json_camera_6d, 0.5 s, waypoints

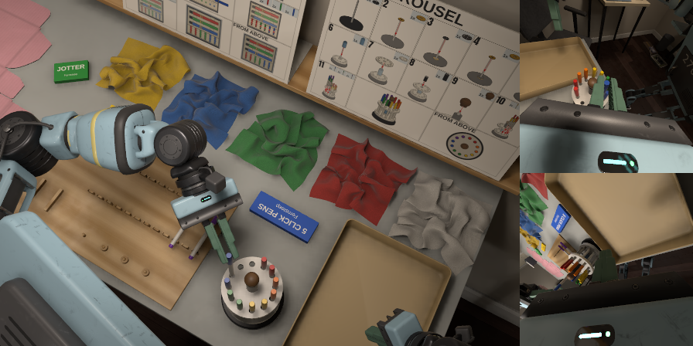R 201 284 962, -39 5 92, 44 89 14, 0. L -55 140 946, 37 92 13, -90 39 -19, 10. Base. Camera 1163, 0 -42 -91
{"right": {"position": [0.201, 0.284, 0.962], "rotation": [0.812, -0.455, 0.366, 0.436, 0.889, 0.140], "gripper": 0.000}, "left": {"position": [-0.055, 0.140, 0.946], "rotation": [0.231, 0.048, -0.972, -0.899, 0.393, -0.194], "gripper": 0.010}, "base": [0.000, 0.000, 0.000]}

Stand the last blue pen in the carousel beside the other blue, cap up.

{"right": {"position": [0.201, 0.284, 0.962], "rotation": [0.812, -0.455, 0.366, 0.436, 0.889, 0.140], "gripper": 0.000}, "left": {"position": [-0.055, 0.166, 1.002], "rotation": [0.231, 0.048, -0.972, -0.898, 0.394, -0.194], "gripper": 0.000}, "base": [0.000, 0.000, 0.000]}
